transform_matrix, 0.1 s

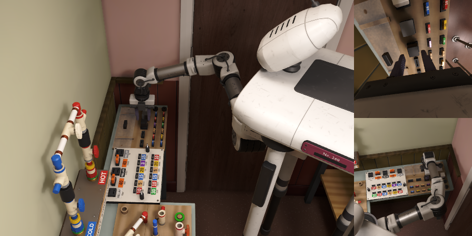R 794 -94 65, 0 1 -100, -84 -55 -1, 42. Base. Camera -33 845 1156, 42 -62 -66, -82 -57 1
matrix: 0.548 -0.836 0.001 0.794 -0.836 -0.548 0.009 -0.094 -0.007 -0.006 -1.000 0.065; gripper: 0.042
base: 0.000 0.000 0.000

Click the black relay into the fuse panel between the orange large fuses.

matrix: 0.549 -0.836 0.004 0.795 -0.836 -0.549 0.007 -0.096 -0.003 -0.007 -1.000 0.063
